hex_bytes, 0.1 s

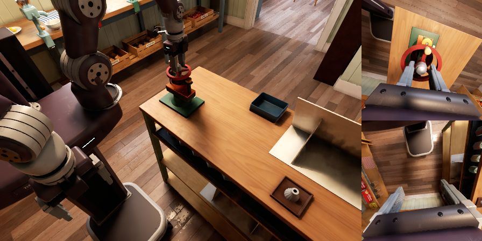R -241 428 171, 0 100 0, 66 0 75, 94. L -45 481 740, 1 100 1, 61 -1 79, 38. Base. Camera 693, -5 75 66, 100 7 0

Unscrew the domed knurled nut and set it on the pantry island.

8008008008008008000007F880380080C80DAEA97B800800800
